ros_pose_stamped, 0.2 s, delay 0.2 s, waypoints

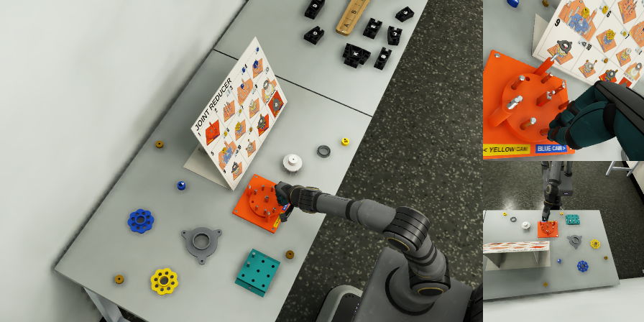R 522 -74 58, 0 0 -100, 82 -57 0, 0, tips 12 31 105, 17 40 105, 4 45 106. Base. Camera 342 688 1598, 20 -47 -86, -89 -46 4
pose: {position: {x: 0.5220, y: -0.0744, z: 0.0576}, orientation: {x: -0.885, y: -0.465, z: 0.001, w: 0.000}}
gripper: {position: 0.0000}
thumb: {thumb_x: 0.0124, thumb_y: 0.0306, thumb_z: 0.1050}
index: {index_x: 0.0173, index_y: 0.0400, index_z: 0.1047}
middle: {middle_x: 0.0036, middle_y: 0.0454, middle_z: 0.1063}
base: {forward: 0.0000, left: 0.0000, turn_left: 0.000}

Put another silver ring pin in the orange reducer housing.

pose: {position: {x: 0.5249, y: -0.0728, z: 0.0480}, orientation: {x: -0.885, y: -0.465, z: 0.000, w: -0.001}}
gripper: {position: 0.0008}
thumb: {thumb_x: 0.0127, thumb_y: 0.0345, thumb_z: 0.1035}
index: {index_x: 0.0174, index_y: 0.0421, index_z: 0.1057}
middle: {middle_x: 0.0038, middle_y: 0.0429, middle_z: 0.1053}
base: {forward: -0.0001, left: 0.0005, turn_left: 0.001}
